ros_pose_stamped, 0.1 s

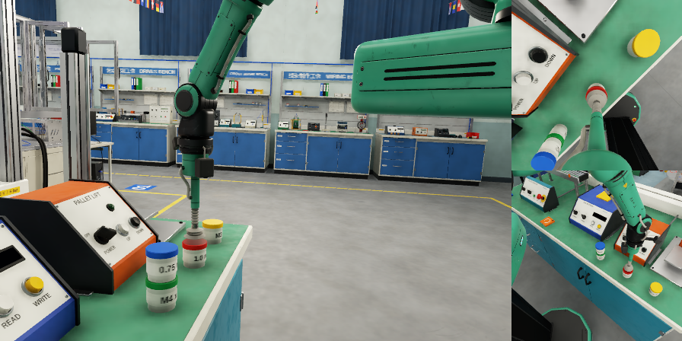R 515 192 61, -1 -1 -100, 1 -100 1, 0. Camera -175 566 320, 79 -60 -15, -60 -80 4
pose: {position: {x: 0.5154, y: 0.1922, z: 0.0614}, orientation: {x: 1.000, y: 0.004, z: -0.004, w: 0.003}}
gripper: {position: 0.0000}

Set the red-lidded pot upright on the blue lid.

pose: {position: {x: 0.5152, y: 0.1920, z: 0.0490}, orientation: {x: 1.000, y: 0.004, z: -0.002, w: 0.003}}
